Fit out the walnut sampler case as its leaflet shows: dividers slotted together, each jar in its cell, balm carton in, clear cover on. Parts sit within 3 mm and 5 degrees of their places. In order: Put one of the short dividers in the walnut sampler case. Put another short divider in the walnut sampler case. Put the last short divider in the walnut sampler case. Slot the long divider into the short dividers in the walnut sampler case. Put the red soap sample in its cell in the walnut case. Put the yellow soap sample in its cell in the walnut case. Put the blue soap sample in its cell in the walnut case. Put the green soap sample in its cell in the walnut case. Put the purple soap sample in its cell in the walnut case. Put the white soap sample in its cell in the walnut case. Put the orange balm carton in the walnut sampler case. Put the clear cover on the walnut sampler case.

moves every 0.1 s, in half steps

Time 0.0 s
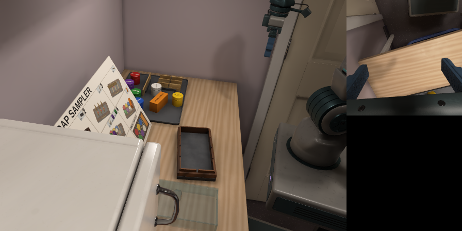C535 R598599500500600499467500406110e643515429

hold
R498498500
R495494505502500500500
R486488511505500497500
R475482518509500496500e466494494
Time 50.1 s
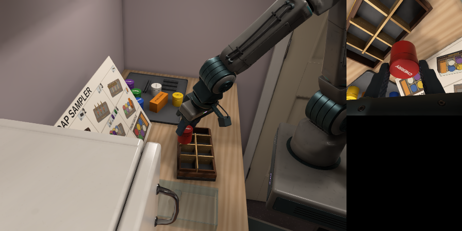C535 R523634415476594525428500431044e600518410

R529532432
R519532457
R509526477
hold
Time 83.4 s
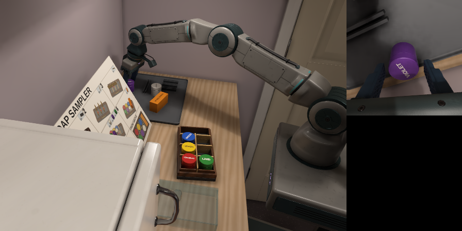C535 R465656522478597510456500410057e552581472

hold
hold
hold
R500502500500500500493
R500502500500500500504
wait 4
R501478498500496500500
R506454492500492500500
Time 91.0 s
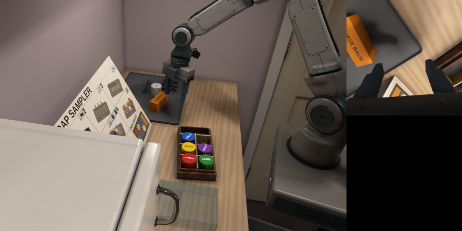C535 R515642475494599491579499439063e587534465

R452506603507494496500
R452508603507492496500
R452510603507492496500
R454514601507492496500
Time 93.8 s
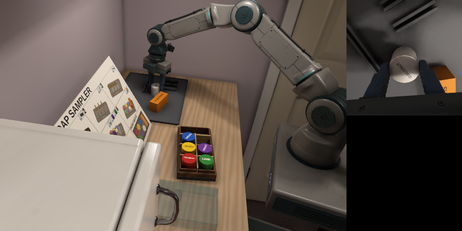C535 R495657517500600500585500448043e568565481

R500476500
R501450498
R510424481500502500500
R520416461500506500500
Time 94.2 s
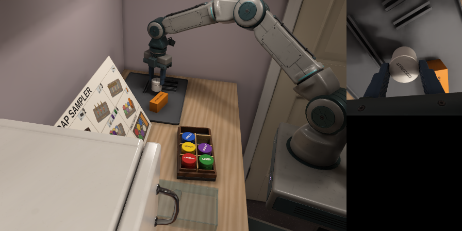C535 R496648516500600500585500447043e570559479

R533424437500508500500
R543440420498508499500
R549454409498506499500
R550464404500506500500
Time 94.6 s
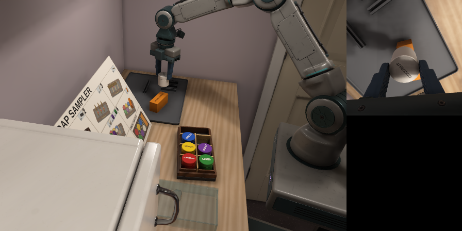C535 R504634500500600500582500443043e580542469

R553474400500508500500
R552482398498508499500
R553486400498508499500
R553490400500506498500
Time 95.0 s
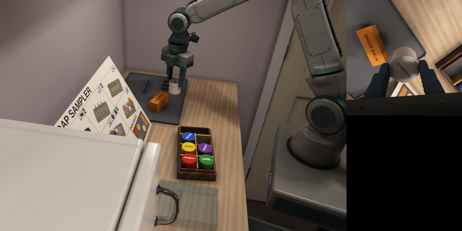C535 R516630479500600500578500438043e589529456

R552496398500506500500
R552500398500506500500
R553504400498508499500
R553508400498508499500
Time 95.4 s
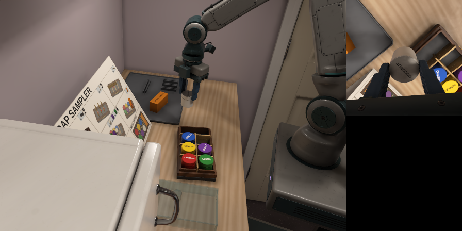C535 R527630457500600501575500434043e598521443

R551516400500508500500
R550524404500506500500
R545532418498506499500
R535538437498506499500
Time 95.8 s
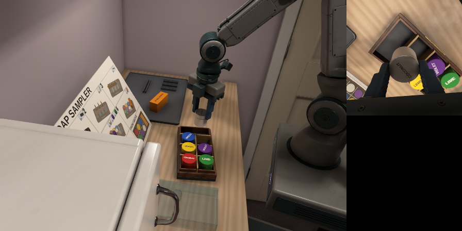C535 R538635437500600500572500430043e603517434

R520534463
R508528482
R503516495
hold
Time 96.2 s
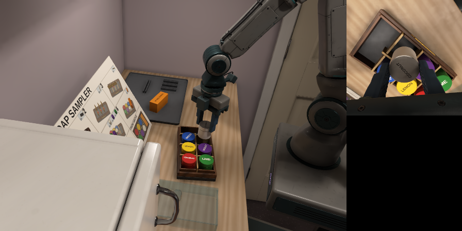C535 R540641432501600500571499429043e600518434

hold
R500498500
R500500500
R500510500e492504510
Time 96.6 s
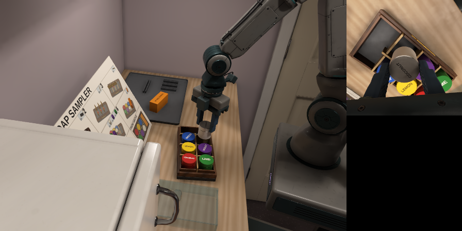C535 R540641432501600500571499429043e600518434

R500520500e485506516
R500526500500502500500e481508515
R500526500
R500528500
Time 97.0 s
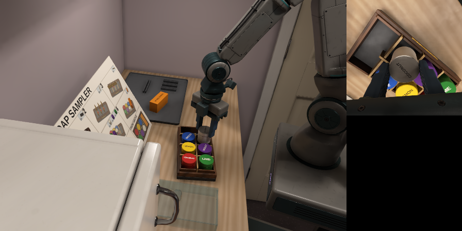C535 R540647432501600500570499429043e596520437

R498530500
R500532500
R500530500
R502522500
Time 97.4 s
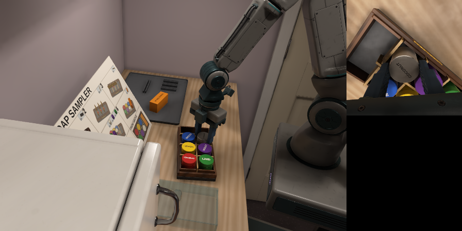C535 R540653432501600500570499429043e591522439

R500514502
R500506500
R500502500
hold
hold
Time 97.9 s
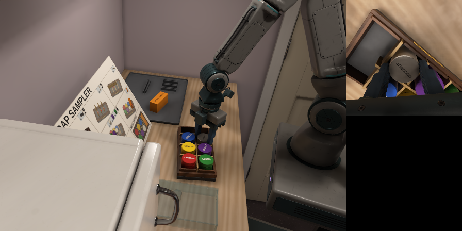C535 R540654432501600500570500429043e589523439

R500500500
hold
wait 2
R500500500500500500514
hold
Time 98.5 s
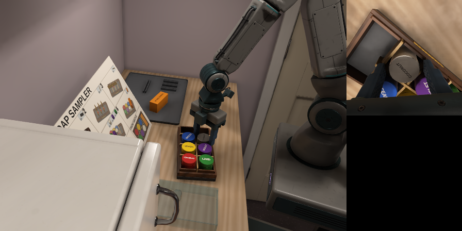C535 R540654432501600500570500429057e589523439

hold
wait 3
R499480502500498500500
R492462510500496500500
R478456536500494500500
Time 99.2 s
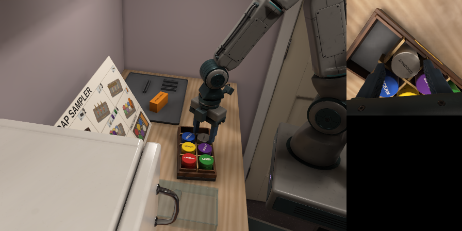C535 R540650433501600500571500430057e592522439

R459460563500490500500
R449470580500488500500
R446480584500486500500
R444486587500486500500
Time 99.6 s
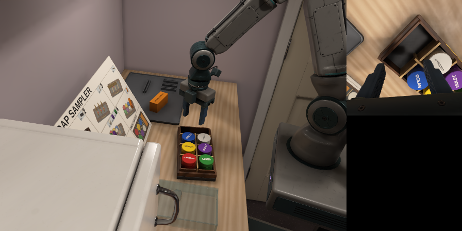C535 R530643448501600500577499436057e592523446

R445492589500488500500
R445496589502488501500
R442498587502486501500
R442500585500486500500
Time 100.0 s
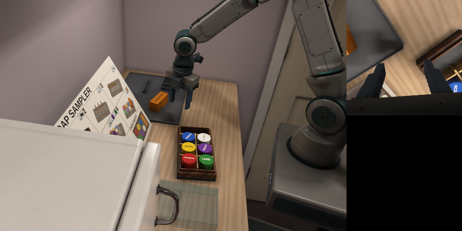C535 R518642466500600500583500444057e587530456

R444506587500488500500
R444510587500488502500
R446514584500488502500
R452520575502488500500
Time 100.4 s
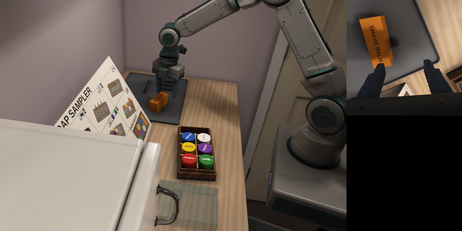C535 R506644485500600499588499452057e579541467

R463524560502490500500
R476522536500494502500
R488520517500496502500
R495512505
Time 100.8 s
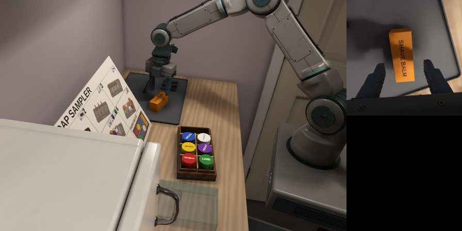C535 R500649494500600500590499457057e574549473

R498504500
hold
hold
R500514500
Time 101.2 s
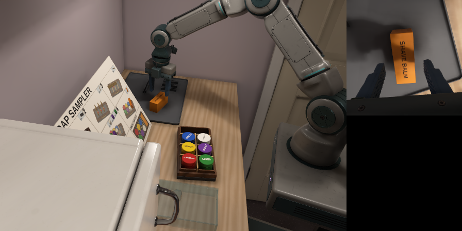C535 R500649494500600500590500457057e574549473

R498528500
R500534500
R500530500
R500520500
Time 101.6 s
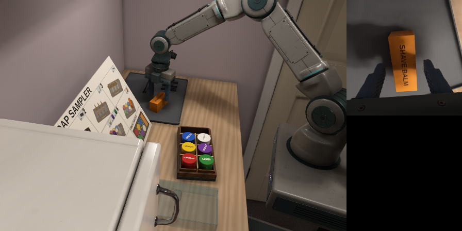C535 R500655494500600500590500457057e572552474

R500510502
hold
hold
R500500500500500500473
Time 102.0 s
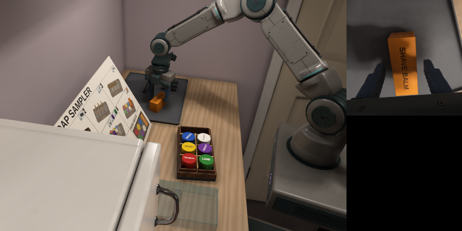C535 R500657494500600500590500457057e572553474

hold
hold
hold
hold
R500500500500500500493
R500500500500500500504
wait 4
R500478498500504500500
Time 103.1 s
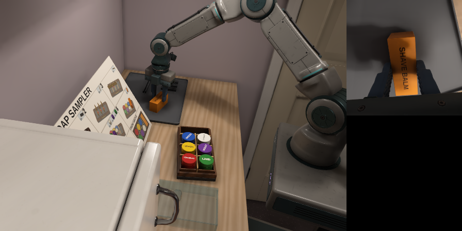C535 R500657494500600500590500457035e572553474

R503456495500510500500
R512438483500524500500
R524432470500534500500
R534436453500540500500
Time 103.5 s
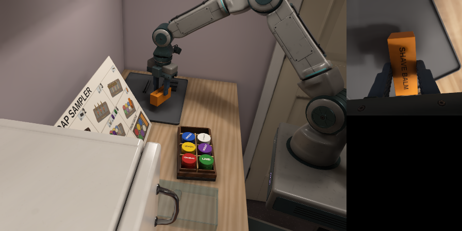C535 R502645491500600500582500443035e576545469

R543448439500542500500
R548462431500542498500
R549470429498542499500
R551478429498542500500
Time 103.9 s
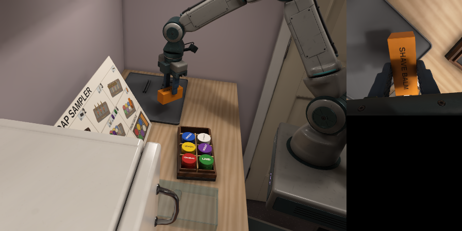C535 R510637479500600501564500423035e584532457

R553486426500542500500
R554492424500542498500
R553496426500544498500
R553504426500542500500
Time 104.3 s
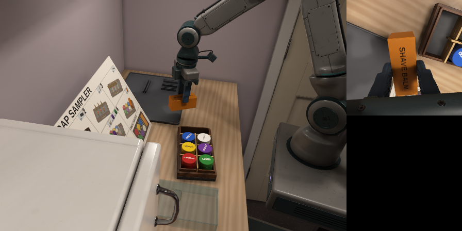C535 R523635461500600500533500405035e592524445

R551510429500540500500
R545518438498538500500
R536522451498532500500
R522524470500522498500
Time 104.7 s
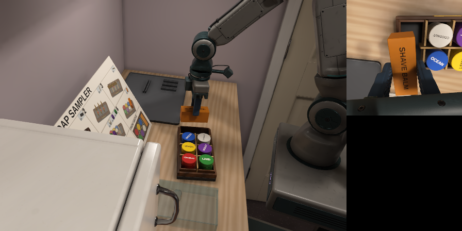C535 R533638448500600500505500400035e597520437

R511520485500514498500
R503512495
hold
hold
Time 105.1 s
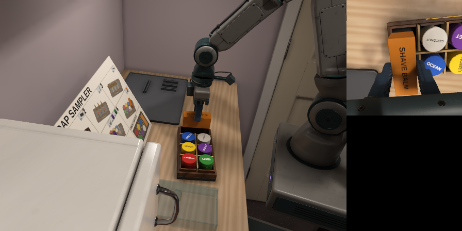C535 R534641446501600500499500400035e595520437

R500510500
R500520500
R500526500
R500526500
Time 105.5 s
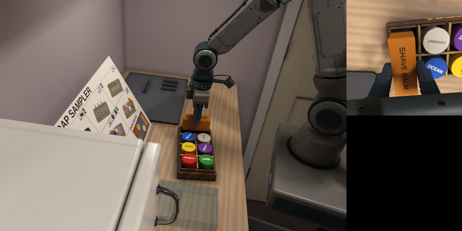C535 R534645446501600500499500400035e593521438

R502528500e483510516
R502530500
R500530500
R500530500
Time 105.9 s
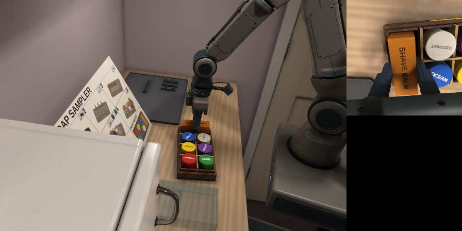C535 R534651446501600500499500400035e589524441

R500522500
R500514500
R500506500
hold
